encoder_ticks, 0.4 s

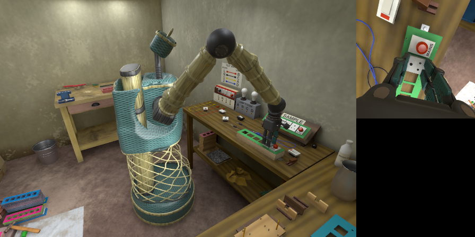R joints 152 26 3 112 -37 -44 83, 668 -368 812, 0 -1 -100, -91 -41 0, 37. Torso joints 426. Base. Camera 87 -1261 1444, 5 89 -44, 100 -8 -4
3773,2346,2077,3323,1631,1548,2992,37,426,0,0,2048

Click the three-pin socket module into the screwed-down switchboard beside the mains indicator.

3750,2345,2074,3323,1629,1566,2993,37,425,0,0,2048
